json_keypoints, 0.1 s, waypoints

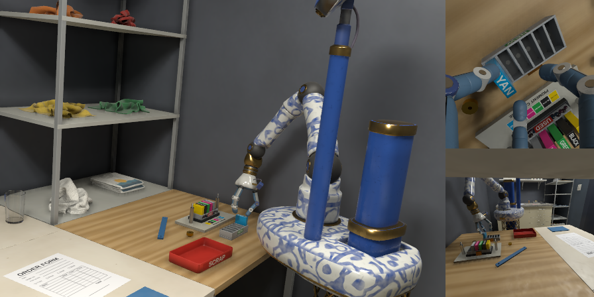R 454 -8 89, -11 30 -95, 63 76 17, 51, tips 0 -34 147, 28 17 147, -29 17 147. Base. Camera -920 1199 687, 77 -61 -19, -60 -79 10
{"arm": {"points": [466.9, -43.8, 202.5, 431.8, -35.1, 82.7, 476.2, 18.5, 94.4], "thumb": [0.0, -33.8, 146.8], "index": [28.4, 16.7, 147.0], "middle": [-28.5, 16.9, 146.5]}, "base": [0.0, 0.0, 0.000]}

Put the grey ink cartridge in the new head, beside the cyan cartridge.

{"arm": {"points": [478.4, -25.6, 219.2, 452.1, -27.2, 94.5, 517.5, 26.4, 109.6], "thumb": [0.0, -40.8, 146.7], "index": [35.7, 20.8, 147.0], "middle": [-35.3, 20.4, 146.5]}, "base": [0.5, -0.1, 0.000]}
